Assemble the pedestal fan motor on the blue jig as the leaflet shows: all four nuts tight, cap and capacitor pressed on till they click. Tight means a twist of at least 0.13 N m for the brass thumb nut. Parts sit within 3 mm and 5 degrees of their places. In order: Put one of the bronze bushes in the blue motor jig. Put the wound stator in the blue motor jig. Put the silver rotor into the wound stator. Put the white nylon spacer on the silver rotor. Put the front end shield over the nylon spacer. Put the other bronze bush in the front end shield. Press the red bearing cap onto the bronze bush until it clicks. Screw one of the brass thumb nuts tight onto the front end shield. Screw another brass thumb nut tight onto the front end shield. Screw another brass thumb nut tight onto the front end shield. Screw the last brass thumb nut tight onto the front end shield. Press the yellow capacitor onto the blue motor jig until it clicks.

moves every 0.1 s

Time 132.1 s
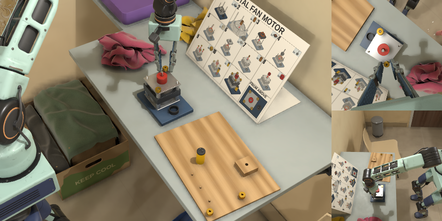C546 R500744532501600500400501503027e436634486

R500500500500441500500
R500500500500441500500
R499500500500441500500
R500500500500442500500
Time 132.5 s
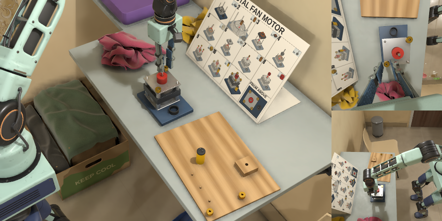C546 R499744532501600500435501424027e442631482

R500500499500442500500
R500500500500441500500
R500500500500441500500
R500499500500441500500
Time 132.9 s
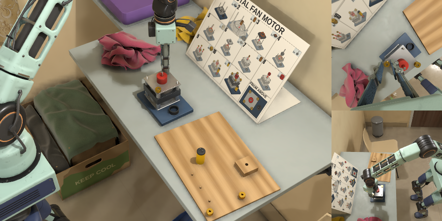C546 R499744532501600500518500402027e448629477

R500500499500441500500
R500500499500441500500
R500500500499441500500
R500500500499442500500
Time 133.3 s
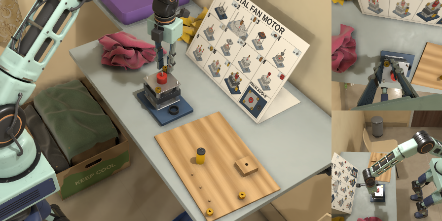C546 R499744532501600500588499453027e453629472

R500501500500441500500
R501500500500441500500
R501500500500441500500
R500500500500441500500
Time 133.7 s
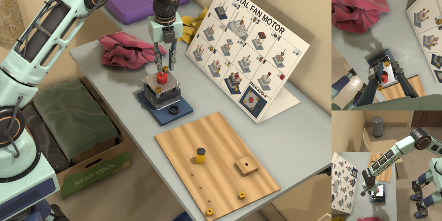C546 R499744532501600500592499539027e459630467

R500500500500442500500
R500500500500442500500
R500500500500441500500
R500500500500441500500
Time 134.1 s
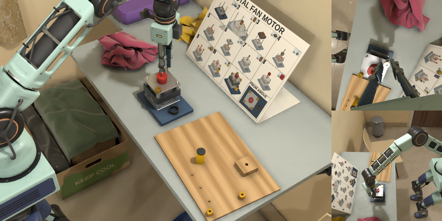C546 R499744532501600501528499596027e465632462

R500500500500441500500
R500500500500441500500
R500501500500443500500
R500500501500446500500
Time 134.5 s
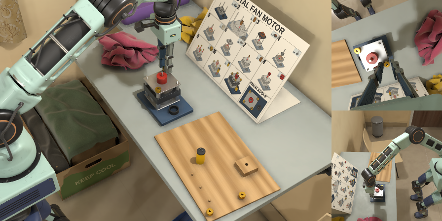C546 R499744532501600501444500583027e471635458

R500500500500452500500
R500500500500465500500
R499500500500478500473
R500500500500490500500
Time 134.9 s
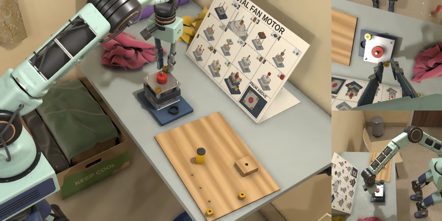C546 R499744533501600501413500549022e474637456

R500500500500497500500
hold
hold
R500500500
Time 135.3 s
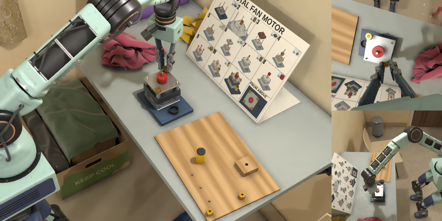C546 R499744533501600501412500548018e474637456

R500500500500504500500
R500500500500525500500
R500500500500547500500
R500500500500557500500
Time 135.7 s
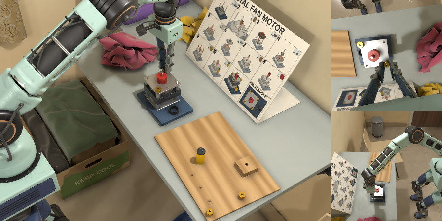C546 R499744532501600501444500583018e472636457

R500500500500559500500
R500500500500559500500
R500500500500558500500
R500500500500558500500
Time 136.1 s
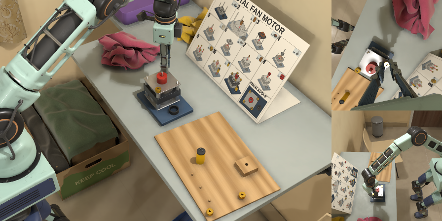C546 R499744532500600501529499596018e466632461

R500500500500558500500
R500500500500559500500
R500500500500559500500
R500500500500559500500
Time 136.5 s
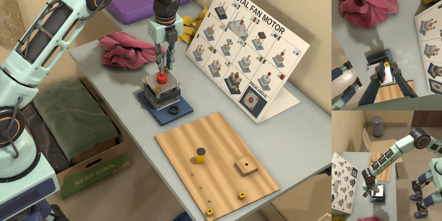C546 R499744532500600501593499538018e461630466

R500500500499559500500
R500500500499559500500
R500500499500559500500
R500500499500559500500
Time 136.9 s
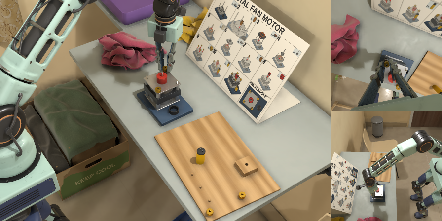C546 R500744532501600501587500451018e455629471

R500500499500559500500
R500500500500559500500
R500500500500558500500
R499500500500558500500
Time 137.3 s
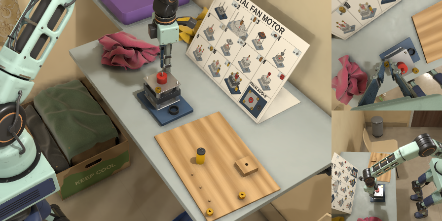C546 R500744532501600500517500401018e449629475

R499500500500559500500
R499500500500558500500
R500500500500559500500
R500500500500559500500
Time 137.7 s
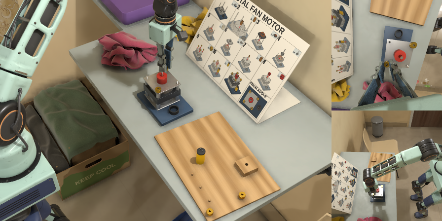C546 R500744532501600500434501425017e444630480

R500500500500558500500
R500500500500559500500
R499500500500558500500
R499500500500558500500
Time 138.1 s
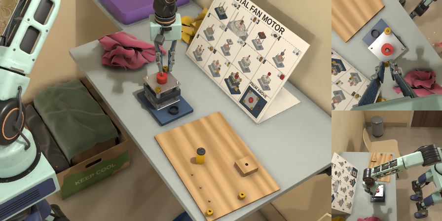C546 R500744532501600500400501505017e438633485

R500500500500559500500
R500500500500559500500e486510513
R500500500500554500500
R500500500500533500500
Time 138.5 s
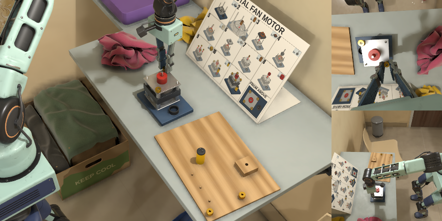C546 R500744531501600500435500576017e433636490

R500500500500512500500
hold
hold
R500500500500500500510
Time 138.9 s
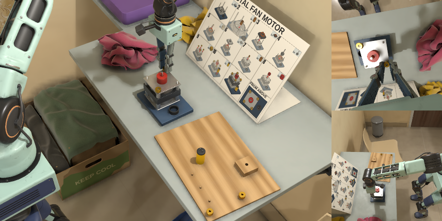C546 R500744531501600500439500579017e432637490

hold
hold
hold
R500500500500496500500
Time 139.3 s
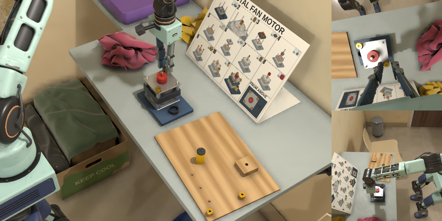C546 R500744532501600500438500579028e432637490

R500500500500479500500
R500500500499460500500
R500500500499448500500
R500500500500443500500
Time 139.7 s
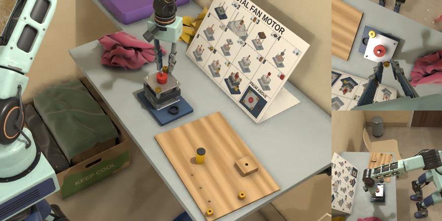C546 R500744532501600499404501528028e435635488

R500500500500442500500
R500500500500441500500
R500499500500441500500
R500500499500442500500
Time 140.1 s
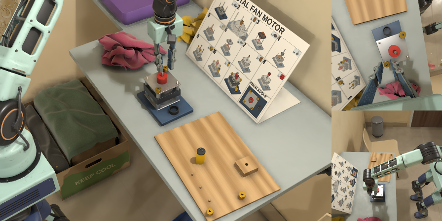C546 R500744532501600500418501442028e440632483

R500500500500441500500
R500500500500441500500
R500500500500441500500
R500500499500442500500
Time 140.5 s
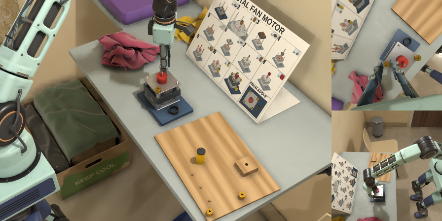C546 R499744532501600500494500400028e446629478

R500500500500441500500
R500500500499441500500
R500500500499442500500
R500500500500442500500
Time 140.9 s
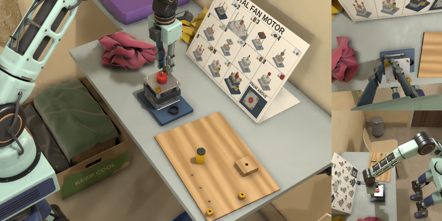C546 R499744532501600500574499433028e452629473

R500500500500442500500
R500500500500441500500
R500500500500441500500
R501500500499442500500
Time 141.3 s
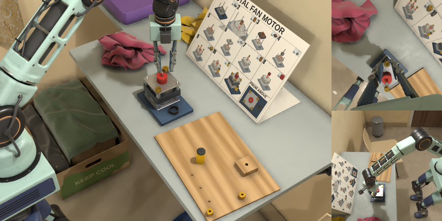C546 R499744532501600501599499516028e458629468

R500500500499442500500
R500500500500441500500
R500500500500441500500
R500501500500442500500
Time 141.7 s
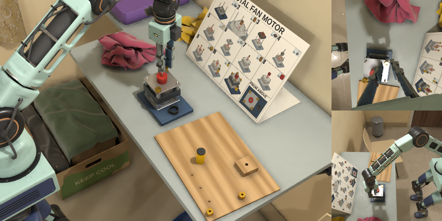C546 R499744532501600500550499587028e463631464

R500501500500441500500
R500500500500441500500
R500500500500441500500
R500500500500442500500
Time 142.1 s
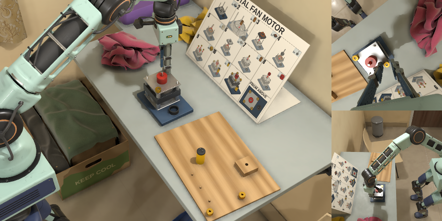C546 R499744532501600501464500593028e469634459

R500500500500444500500
R499500500500449500500
R500500500500464500500
R500500500500479500473
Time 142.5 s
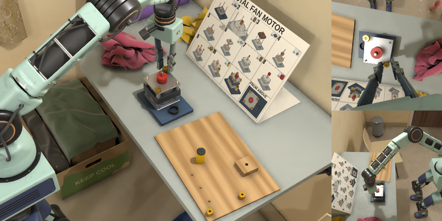C546 R499744532501600501415500553028e473637456

R500500500500490500500
hold
hold
hold
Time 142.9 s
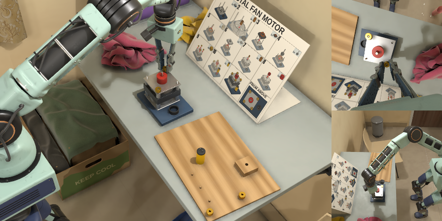C546 R499744532501600501412500548018e474637455

hold
R500500500500504500500
R500500500500525500500
R500500500500547500500
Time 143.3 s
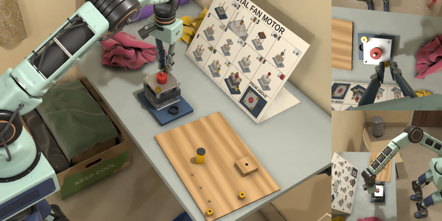C546 R499744532501600501428500569018e473636456

R500500500500557500500
R500500500500558500500
R500500500500559500500
R500500500500558500500
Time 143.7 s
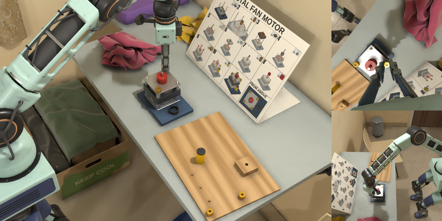C546 R499744532501600501508499600018e468633460

R500500500500559500500
R500500500500559500500
R500500500500559500500
R500500500500559500500
